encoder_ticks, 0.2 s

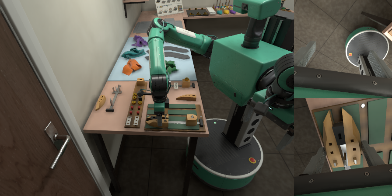R joints 117 8 -116 87 -60 71 96, 579 41 866, 0 1 -100, -46 -89 -1, 74. L joints 149 73 -114 117 120 -112 46, 398 399 1058, 0 0 -100, 0 -100 0, 110. Torso joints 454. Base. Camera 828 599 1492, -25 -74 -63, -93 37 -7
3378,2134,723,3041,1361,2850,3138,74,3744,2884,748,3378,3409,777,2568,110,454,0,0,2048

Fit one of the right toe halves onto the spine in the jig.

3379,2134,721,3044,1357,2847,3142,81,3744,2884,748,3377,3409,777,2568,110,454,0,0,2048
